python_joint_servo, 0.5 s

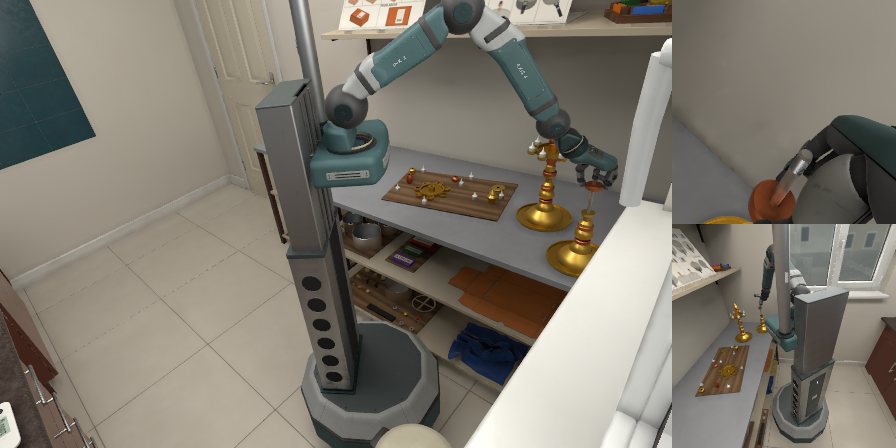R joints 1 50 97 -9 29, 701 23 267, 12 29 -95, 92 -39 0, 22, tips 15 21 124, 15 71 125, 6 45 63. Torso joints 810. Base. Camera 244 -1036 865, -21 82 -53, 98 15 -15
arm.servo_j([0.010, 0.880, 1.701, -0.149, 0.499])
arm.gripper.move(0.022)
arm.move_thumb(0.015, 0.021, 0.124)
arm.move_index(0.015, 0.071, 0.125)
arm.move_middle(0.006, 0.045, 0.063)
torso.move(0.810)
base.move(0.000, 0.000, 0.000)

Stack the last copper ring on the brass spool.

arm.servo_j([0.010, 1.050, 1.628, -0.248, 0.499])
arm.gripper.move(0.007)
arm.move_thumb(0.016, 0.029, 0.123)
arm.move_index(0.016, 0.063, 0.123)
